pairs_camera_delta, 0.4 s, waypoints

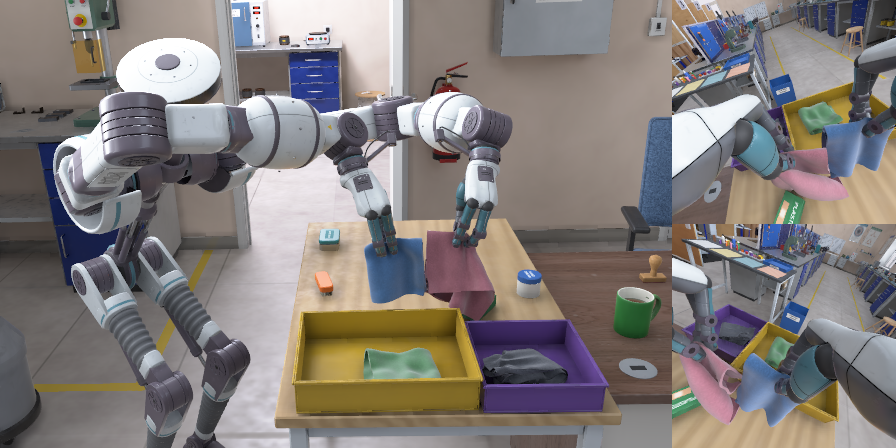R 109 46 1369, 29 88 37, 7 36 -93, 2, tips 21 39 154, 29 62 154, 5 60 154. L 264 33 1378, -22 92 34, -8 -36 93, 0, tips 24 -38 153, 31 -58 154, 6 -54 152. Base. Camera 757, -3 -93 -37

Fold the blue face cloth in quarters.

R: position x=+0 y=+0 z=+0 rotation rx=+0.3 ry=-0.4 rz=+0.0 grip=-2 thumb thumb_x=+4 thumb_y=+33 thumb_z=-12 index index_x=-1 index_y=-20 index_z=-9 middle middle_x=+1 middle_y=-7 middle_z=-5 | L: position x=+0 y=+0 z=+0 rotation rx=+0.5 ry=+0.0 rz=+0.4 thumb thumb_x=+1 thumb_y=-30 thumb_z=-10 index index_x=-2 index_y=+16 index_z=-8 middle middle_x=+1 middle_y=+3 middle_z=-3 | base forward=+0 left=+0 turn_left=+0.0
